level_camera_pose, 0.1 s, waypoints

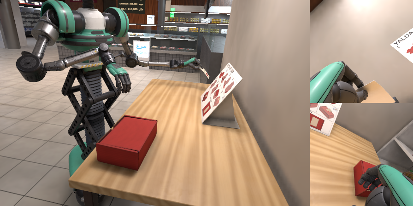R -149 319 918, 11 99 -9, 75 -14 -65, 47, tips 15 16 124, 21 77 125, 4 77 125, -13 78 121, -27 80 109. L 369 306 1447, 84 50 -20, -49 87 11, 0, tips 15 -42 124, 17 -52 125, 6 -45 63, -10 -43 56, -22 -42 50. Base. Camera 487, 2 39 92, 100 -4 0
R463580480511599491575486435047t500500500i500500500m500500500r500500500l500500500 L592576612584550480451587511000t500500500i500500500m500500500r500500500l500500500 B500500500

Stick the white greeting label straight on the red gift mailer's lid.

R463580479511599491575486435046r500499500l500499500 L592576611584550480452587512000t501490496i503514494l501501501 B503478509
